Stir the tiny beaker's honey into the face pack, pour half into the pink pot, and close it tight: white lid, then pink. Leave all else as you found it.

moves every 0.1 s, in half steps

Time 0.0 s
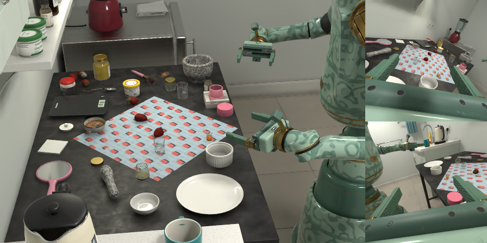C529 R562711734477507403403496523110e642688769 L535698595426506567567491574110e647688550

hold
L492486506503500503500
L478464517511498507500
L462438530517496508500
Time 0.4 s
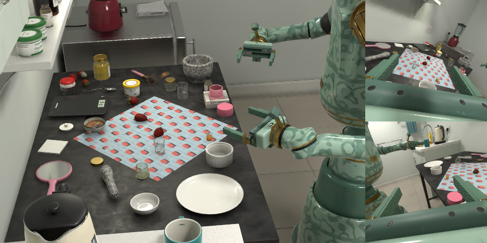C529 R562711734477507403403496523110e642688769 L532693598426501567566489574110e645689551

L452420538521496509500
L445406545524496510500
L442400546527494508500
L441394550529494507500
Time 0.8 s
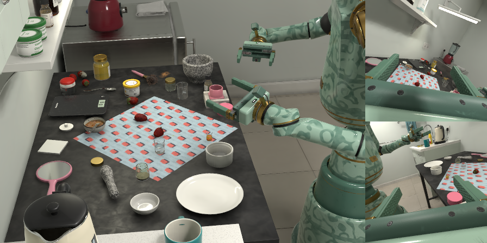C529 R562711734477507403403496523110e642688769 L520673607424484563565479573110e632693551

L445394553528496502497
L447392560527498500500e364412413
L447396560526498496500e349382416
L448412558521498488500
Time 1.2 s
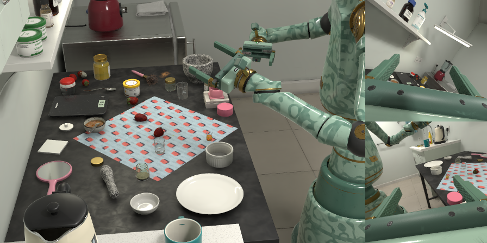C529 R562711734477507403403496523110e642688769 L508651620423473558564464568107e605678538

L450420565516500483500
L454436574509502478497
L458454587498502471500
L464482594486502462500
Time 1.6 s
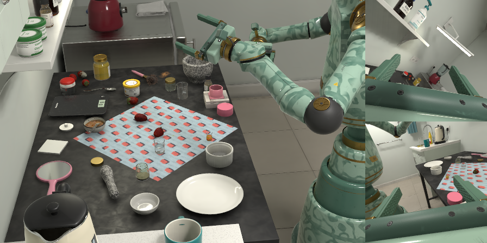C529 R562711734477507403403496523110e642688769 L499639637420484557557450566104e580663542

L476528589466502453500
L487570567448500451497
L498596526438496457500
L507602489439492463500
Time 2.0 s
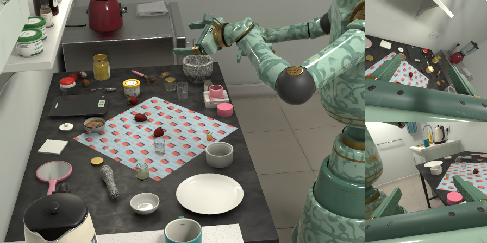C529 R562711734477507403403496523110e642688769 L496655648420530552540462583101e564647550

L508592465445492471500
L506576454450492478500
L505560452457492484500
L507550452464492486500
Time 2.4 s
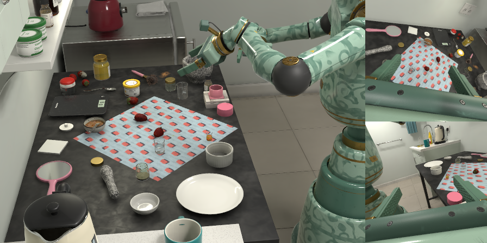C529 R562711734477507403403496523110e642688769 L497670639424557532531488594101e561642552

L506540454470492487500
L505528460476492490500
L503514478
L501504494496498499500
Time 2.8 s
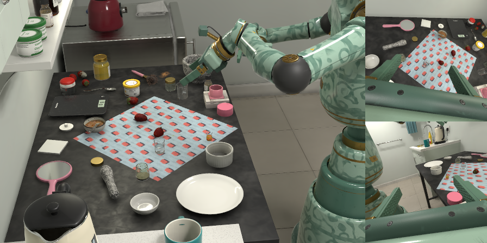C529 R562711734477507403403496523110e642688769 L498675632426564521527500596101e561640551

hold
hold
R500498500
R497494497500500502500
R485486493498502508500e493500503
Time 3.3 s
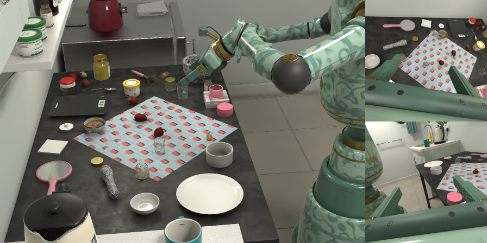C529 R562710734477507403403495523110e642688769 L498675632426564521527500596101e561640552

R471474485497504514500e487498503
R457458480496506519500e479496503
R444444475493508523500e472494506
R435430469489510528500e466492506
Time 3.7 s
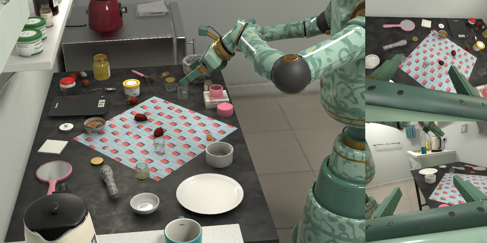C529 R553702729473500404405483527110e637687770 L498675632426564521527500596101e561640552

R428416465487514530500e461488508
R422402464485516529500e457484509
R421392461483520529500e455482510
R419382461480522526500e451478509
